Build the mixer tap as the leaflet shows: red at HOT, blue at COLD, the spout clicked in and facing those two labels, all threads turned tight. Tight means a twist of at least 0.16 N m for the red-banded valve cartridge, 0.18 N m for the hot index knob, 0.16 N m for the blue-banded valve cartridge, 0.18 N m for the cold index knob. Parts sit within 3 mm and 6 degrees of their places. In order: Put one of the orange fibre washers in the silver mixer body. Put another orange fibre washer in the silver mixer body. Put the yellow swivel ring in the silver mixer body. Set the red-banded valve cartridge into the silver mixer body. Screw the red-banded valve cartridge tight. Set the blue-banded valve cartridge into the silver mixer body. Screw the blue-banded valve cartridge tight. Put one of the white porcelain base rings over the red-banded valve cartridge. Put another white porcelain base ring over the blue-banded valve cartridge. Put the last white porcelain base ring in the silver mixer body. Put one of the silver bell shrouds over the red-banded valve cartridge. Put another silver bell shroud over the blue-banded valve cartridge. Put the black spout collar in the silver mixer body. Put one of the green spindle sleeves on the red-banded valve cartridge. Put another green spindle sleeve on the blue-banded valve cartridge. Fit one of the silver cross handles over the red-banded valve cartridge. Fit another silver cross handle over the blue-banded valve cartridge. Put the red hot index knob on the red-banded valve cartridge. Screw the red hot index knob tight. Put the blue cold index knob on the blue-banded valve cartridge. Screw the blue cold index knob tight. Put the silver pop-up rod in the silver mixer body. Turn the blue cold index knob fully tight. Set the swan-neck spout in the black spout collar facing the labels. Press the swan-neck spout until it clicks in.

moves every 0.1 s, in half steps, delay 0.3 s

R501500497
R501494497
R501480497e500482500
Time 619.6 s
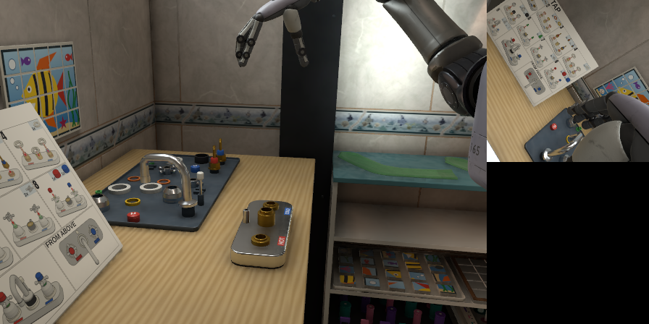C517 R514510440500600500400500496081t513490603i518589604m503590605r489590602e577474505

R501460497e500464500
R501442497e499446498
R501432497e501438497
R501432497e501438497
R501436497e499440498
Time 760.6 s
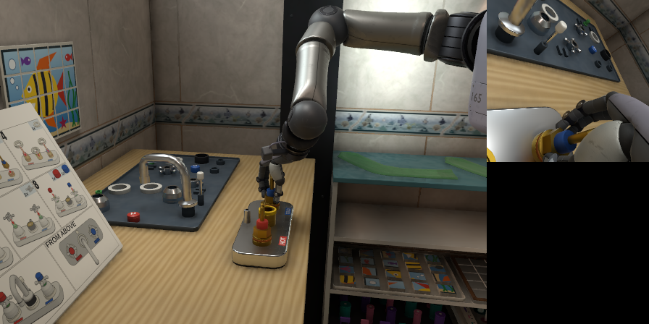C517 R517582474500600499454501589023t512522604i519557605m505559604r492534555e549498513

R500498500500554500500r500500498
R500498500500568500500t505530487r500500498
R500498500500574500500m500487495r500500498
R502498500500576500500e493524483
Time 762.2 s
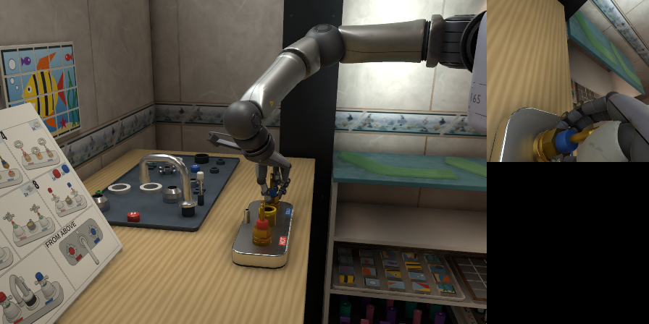C517 R516582474500600500575500567018t504525603i521555604m505557604r491536547e545507505

Rt503497500i500504500m500504500
Rt504491501i500508500m500507500r500500502
R502498500t507491501i499508500m500505500r500499504
Rt507494501i499504500m500502500r500499505
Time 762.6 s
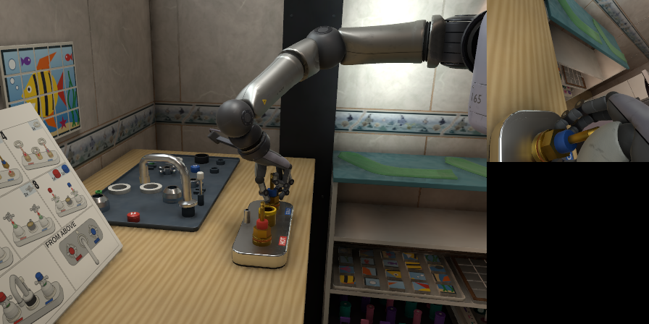C517 R517582474500600500585500553025t504522603i521558605m505559605r492535548e546508505

Rr500499505
hold
Rt501501500
hold
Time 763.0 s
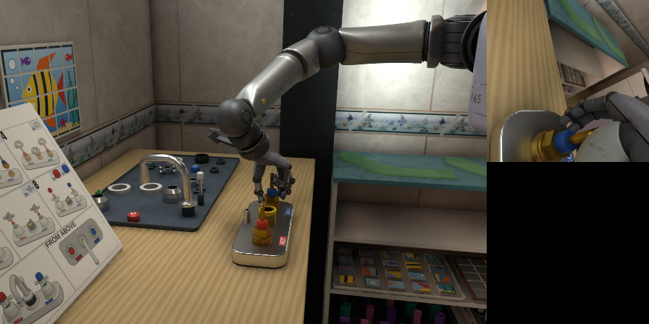C517 R517582474500600499585500553039t511513604i520565605m505565605r492534553e546508506

R502494498m500501500
R502476498t501505500i499498500m500498500
R502452498t500500501i499500500m500501500
R502422498t500505500i500497500m500498500
R502402500t500498500i501500500m500500501e503424506
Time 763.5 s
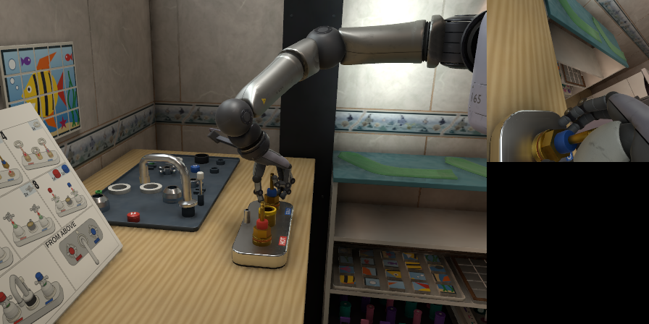C517 R517582474500600499585500553038t512514604i520565605m505565605r492533555e546508506

R502400500e504416501
R504412499i500501500e506420497
R504442497t500499500e506448497
hold
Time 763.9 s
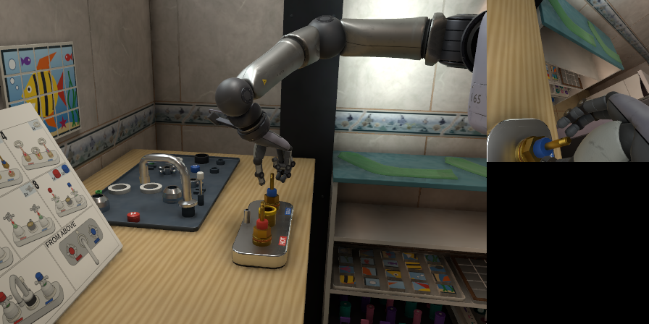C517 R516570474500600499585500553035t513516604i520563605m505564605r492533555e546503508

hold
hold
R502496498
hold
